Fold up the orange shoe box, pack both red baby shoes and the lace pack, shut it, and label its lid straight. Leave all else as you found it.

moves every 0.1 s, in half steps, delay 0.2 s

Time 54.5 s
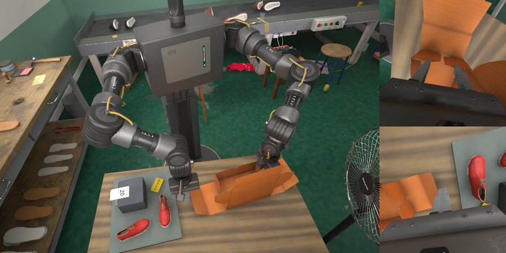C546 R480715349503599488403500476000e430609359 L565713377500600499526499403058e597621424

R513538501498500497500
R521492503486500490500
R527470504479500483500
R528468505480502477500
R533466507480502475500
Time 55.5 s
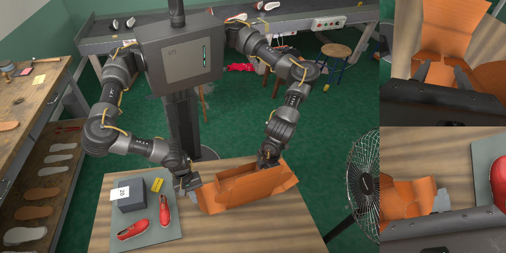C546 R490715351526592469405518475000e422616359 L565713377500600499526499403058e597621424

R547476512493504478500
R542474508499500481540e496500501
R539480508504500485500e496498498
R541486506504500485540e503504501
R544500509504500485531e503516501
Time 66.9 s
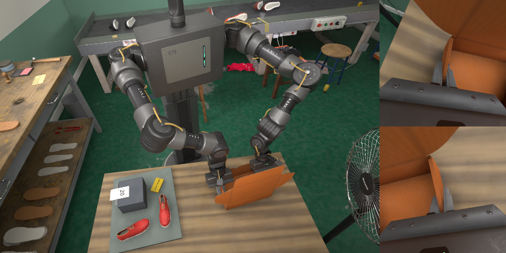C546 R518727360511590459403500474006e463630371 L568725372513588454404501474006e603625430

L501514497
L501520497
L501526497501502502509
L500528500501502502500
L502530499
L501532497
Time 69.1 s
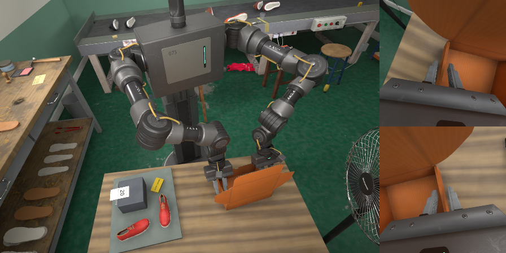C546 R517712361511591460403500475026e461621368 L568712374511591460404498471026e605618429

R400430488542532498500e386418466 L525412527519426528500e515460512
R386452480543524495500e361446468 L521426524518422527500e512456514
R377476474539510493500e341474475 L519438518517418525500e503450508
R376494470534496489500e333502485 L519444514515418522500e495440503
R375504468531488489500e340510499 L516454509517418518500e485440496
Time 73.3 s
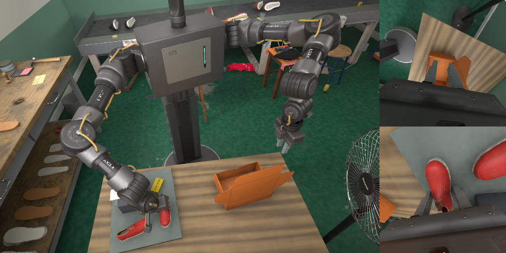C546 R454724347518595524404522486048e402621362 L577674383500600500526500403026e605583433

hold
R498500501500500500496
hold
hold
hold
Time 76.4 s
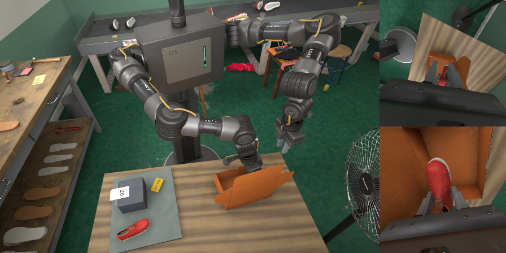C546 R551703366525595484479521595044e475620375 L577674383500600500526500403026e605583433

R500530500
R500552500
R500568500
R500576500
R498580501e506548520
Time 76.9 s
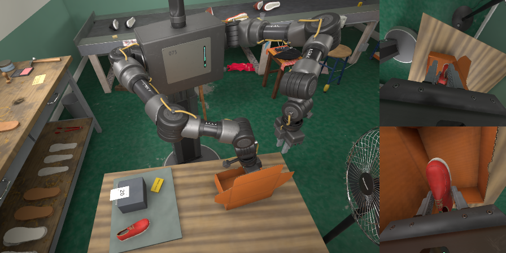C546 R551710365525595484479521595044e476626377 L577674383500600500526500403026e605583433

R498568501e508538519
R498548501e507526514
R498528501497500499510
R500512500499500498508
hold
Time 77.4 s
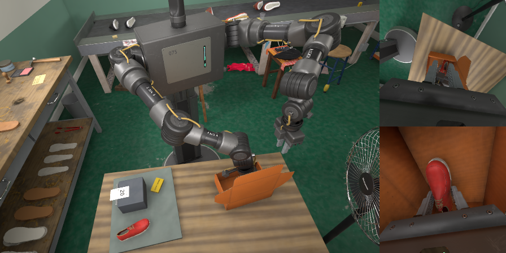C546 R551725365525595484479521595044e477634381 L577674383500600500526500403026e605583433

R500498500
R500482500
R500452500
R500416500
R498388501
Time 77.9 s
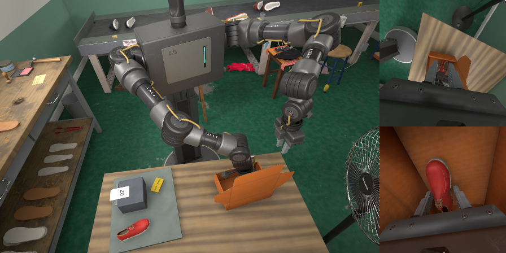C546 R551726366526595484479522595052e477635381 L577674383500600500526500403026e605583433

R483378497501500502507
R456386491502498503500e451422456
R422416485504496502500e427440448
R390454480507494503500e394468443
R371484476508492502500e377488446
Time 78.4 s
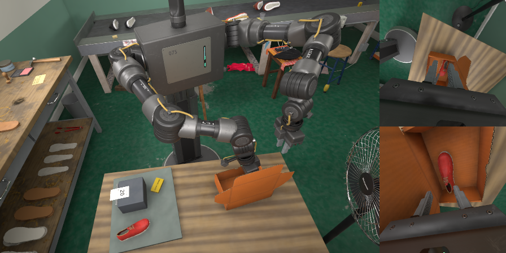C546 R546699365526595484478522595059e467617370 L577674383500600500526500403026e605583433

R362500474507492503500
R364500473507492503500
R366500472507492503500
R366500469509492503500
R368500466507492503500
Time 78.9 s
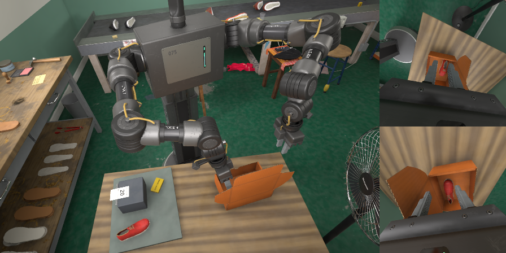C546 R518695359525596489473518595059e442615361 L577674383500600500526500403026e605583433

R368500461507492503500e379488499
R368502458507494503500
R372500456507494503500
R372500456507492503500
R373498455507492503500
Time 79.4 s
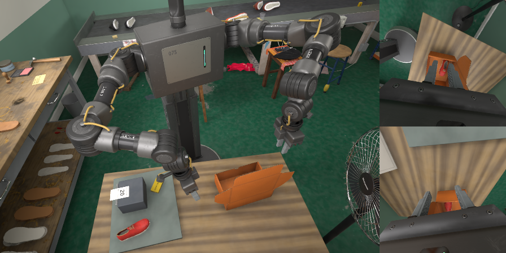C546 R486695350524597496467512594059e411614359 L577674383500600500526500403026e605583433

R373500455508492504500
R375500454507494503500e430482521
R373500451505494504500
R373498451505492504500
R373500451505492504500
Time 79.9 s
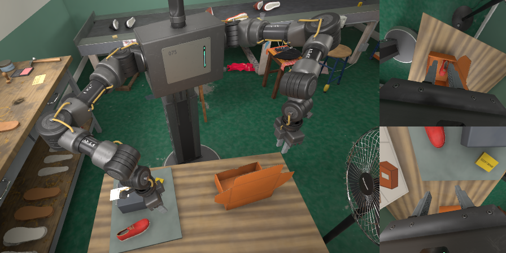C546 R452695338522598504460505592059e385610366 L577674383500600500526500403026e605583433

R385520454507494503500
R407552462504496502500
R436574476502496503500
R468574488
R493552497
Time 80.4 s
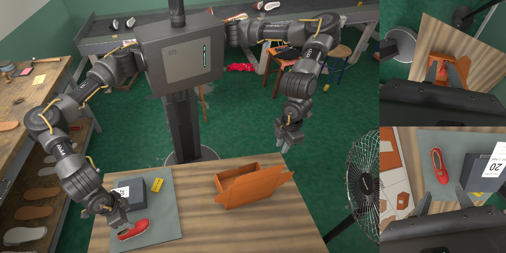C546 R426699328520598509456500590059e380611369 L577674383500600500526500403026e605583433

R503526501
hold
hold
hold
R502514499
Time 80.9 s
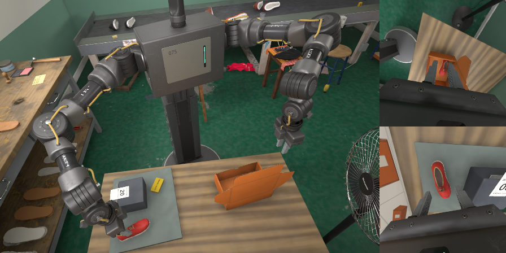C546 R422710326518598509454500589059e382616368 L577674383500600500526500403026e605583433

R502528496500498500500
R503542498
R503546498
R501550502
R500548500
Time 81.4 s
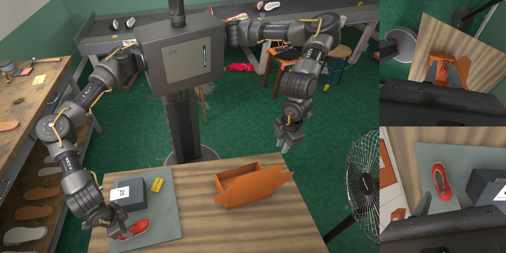C546 R423716326518598510454500589059e385620367 L577674383500600500526500403026e605583433

R500538500
R500528500
hold
hold
R500500500
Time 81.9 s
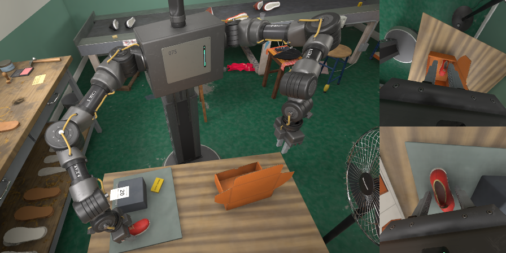C546 R423725326518598510454500589059e387625367 L577674383500600500526500403026e605583433

R500500500500500500496
hold
hold
R500500500500500500496
hold
R500500500500500500496
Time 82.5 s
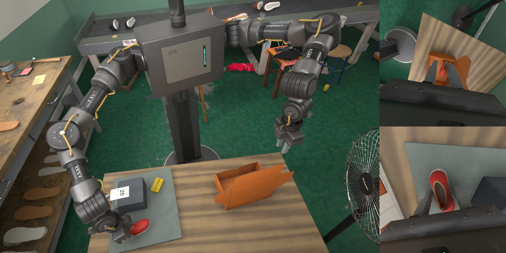C546 R423725326518598510454500589051e387626367 L577674383500600500526500403026e605583433

hold
R500500500500500500496
hold
R499500503500500500496
hold
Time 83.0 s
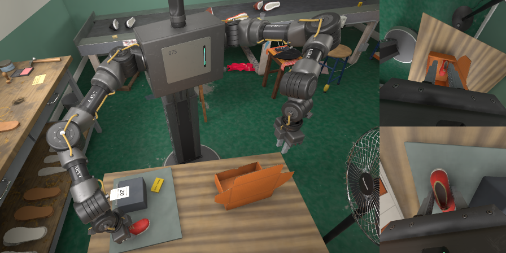C546 R423725326518598510454500589043e388626367 L577674383500600500526500403026e605583433

hold
R500500500500500500496
hold
hold
R500468500e491474497
R500430500
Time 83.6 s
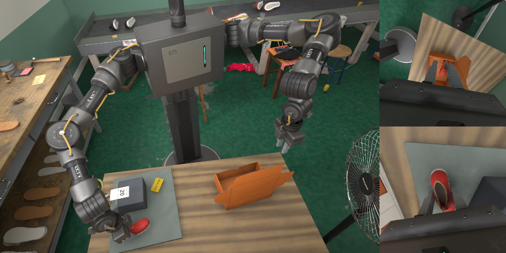C546 R423725326518598509454500589041e387626367 L577674383500600500526500403026e605583433

R500388500
R509372506
R539380519502502499500
R577410535503504501500
R611452546503506501500
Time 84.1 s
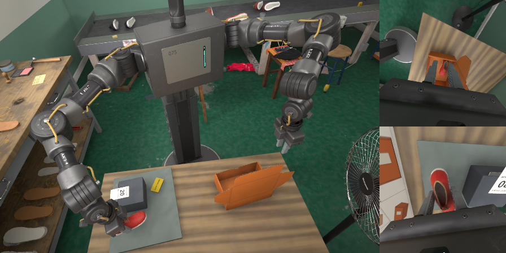C546 R425702327519598509454501589040e380612368 L577674383500600500526500403026e605583433

R629484553500506500500e546498479
R633502558500506500500e560506474
R634504559500506500500e571512474
R634506559502506499500e581518474
R631506559502508499500e588516477
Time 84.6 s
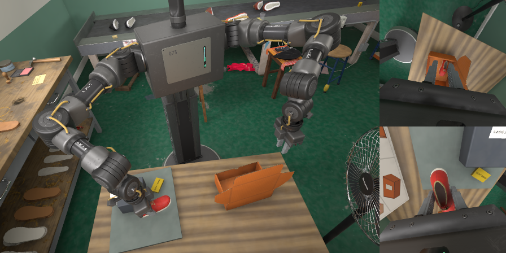C546 R455696340518598508459500591040e392611363 L577674383500600500526500403026e605583433

R633504558501508497500e595514480
R634504559499506498500e603514484
R634506559500506500500e611518490
R634506559500506500500e622514495
R633508558500508500500
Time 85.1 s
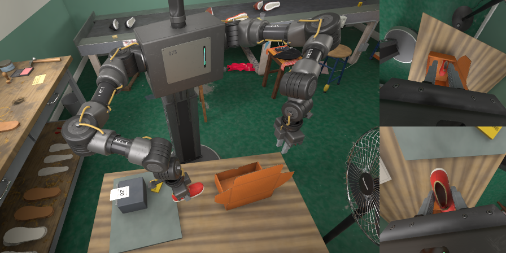C546 R487698354519598508464500593040e416615359 L577674383500600500526500403026e605583433

R630512557499508498500
R632514556499508498500
R633516558499506498500
R634516559500506500500
R626516558500506500500
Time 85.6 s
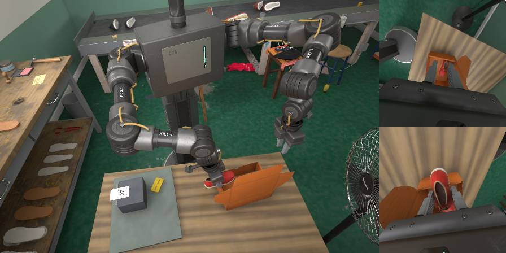C546 R516701366520598506470500595040e440618361 L577674383500600500526500403026e605583433

R603512546500506500500e603504546
R573508533499504498500
R537504516
R512502504
R499500498
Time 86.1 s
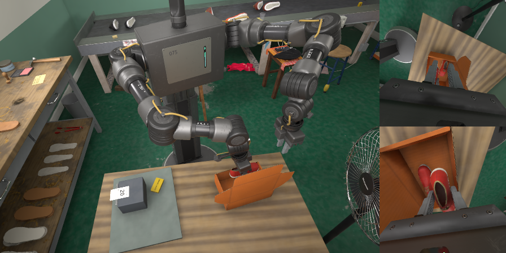C546 R542704378520598506474500597040e468621371 L577674383500600500526500403026e605583433

hold
hold
R500520500
R500542500
R498564501
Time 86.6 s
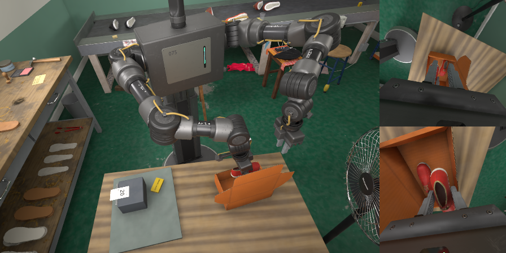C546 R542705378520598505474500597040e470622372 L577674383500600500526500403026e605583433

R500574500
R500580500
R500576500
R498558501
R498538501500500500511
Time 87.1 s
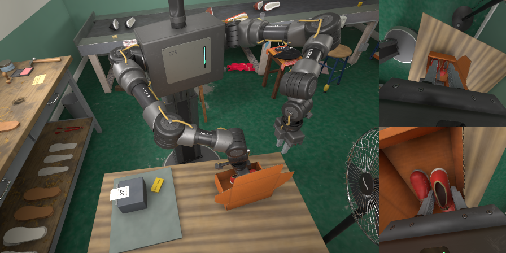C546 R542721378520598506474500597040e471631375 L577674383500600500526500403026e605583433

R500516500
hold
hold
R500494500
R500468500
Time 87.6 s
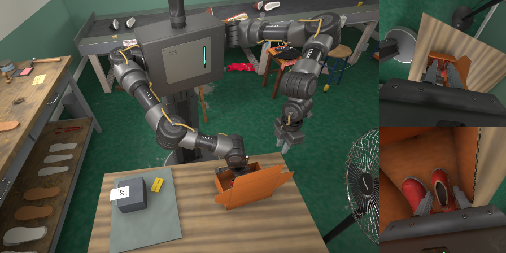C546 R542728378520598506474499597051e472636378 L577674383500600500526500403026e605583433

R500436500e489456481
R500400500e489434473
R493380500500496500537e484422470
R469380501498478501500
R442398500498458504500
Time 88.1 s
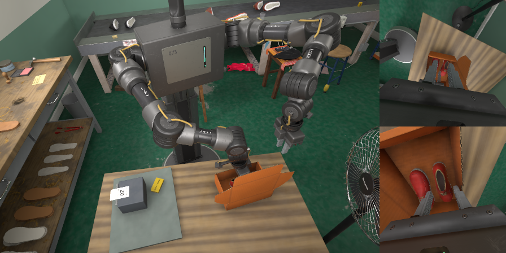C546 R542714378520598506474500597051e471629375 L577674383500600500526500403026e605583433

R415436502496436505500e441422463
R397472502497426507500e439438466
R387494501497418507500e434456470
R387498501497416507500e434470474
R387498501496418505500e431474476
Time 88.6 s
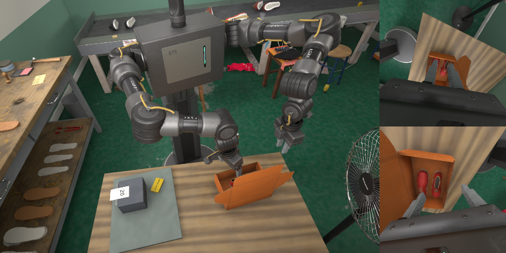C546 R525696378514599510435501576088e459611366 L577674383500600500526500403026e605583433

R387500501495418503500e431472479
R386500499495418503500
R388498498494418502500
R388500498494418502500
R390498497494418502500
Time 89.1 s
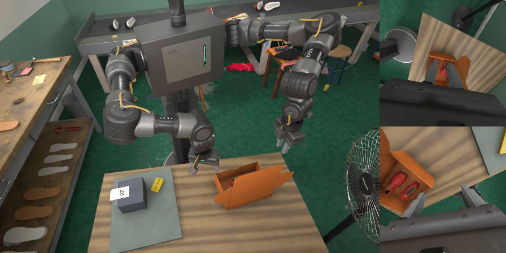C546 R498696378503599511401501517088e442604361 L577674383500600500526500403026e605582433

R392500498494418502500
R392500498494418499500
R393500499495418496500e410482503
R392498498495420496500e398490506
R392500498495418496500e392500512
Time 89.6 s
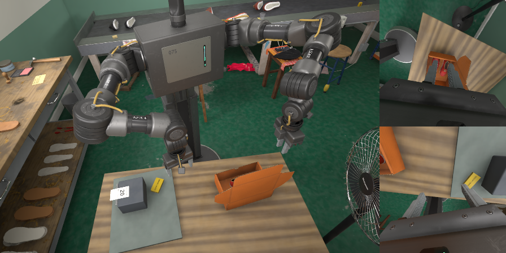C546 R471696378498600506414501449088e424599359 L577674383500600500526500403026e605583433

R395506498497420495500
R408536499498428497500
R427564499498442497500
R457576500497466499500
R483564500
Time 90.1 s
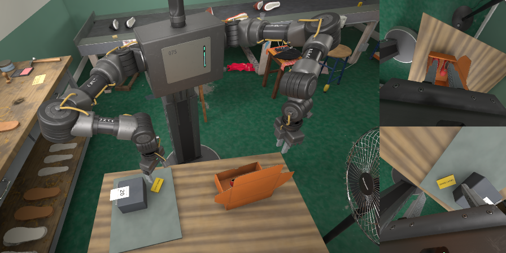C546 R447700377500600501462501407088e398600362 L577674383500600500526500403026e605583433

R498538501500498500500
hold
hold
R500500500
hold
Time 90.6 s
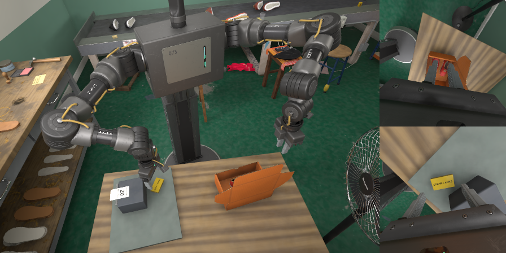C546 R443711377500600500472500404088e392610363 L577674383500600500526500403026e605583433

R502508499
R504520499500502500500
R504534499
R502542499
R500548500
